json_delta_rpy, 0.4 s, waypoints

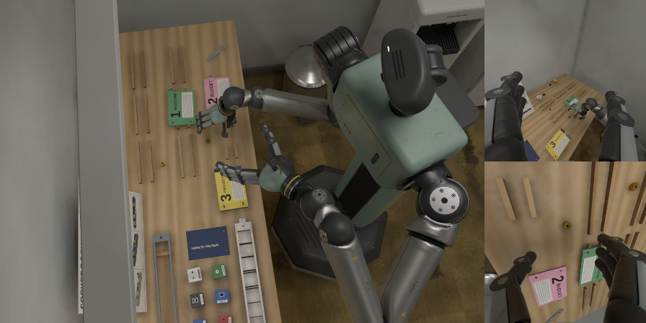R 380 -427 83, 30 -15 -94, 89 -31 33, 97, tips 0 -57 146, 23 58 147, 0 57 147, -23 58 147. L 423 -107 622, 31 -92 -24, -94 -33 4, 126, tips 0 76 145, 23 -74 147, 0 -74 147, -23 -74 147. Base. Camera 626 278 1758, -15 -30 -94, -88 47 -1

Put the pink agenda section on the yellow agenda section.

{"right": {"position": {"x": -55.7, "y": -117.3, "z": -13.6}, "rotation": {"roll": 9.3, "pitch": 15.2, "yaw": 0.9}, "grip": 0.74, "thumb": {"thumb_x": 0.0, "thumb_y": -0.2, "thumb_z": -0.1}, "index": {"index_x": 0.0, "index_y": -1.5, "index_z": -0.2}, "middle": {"middle_x": 0.0, "middle_y": -1.4, "middle_z": -0.1}, "ring": {"ring_x": 0.0, "ring_y": -2.1, "ring_z": -0.2}}, "left": {"position": {"x": 0.6, "y": -0.4, "z": -0.1}}, "base": {"forward": 0.0, "left": -0.1, "turn_left": 0.0}}
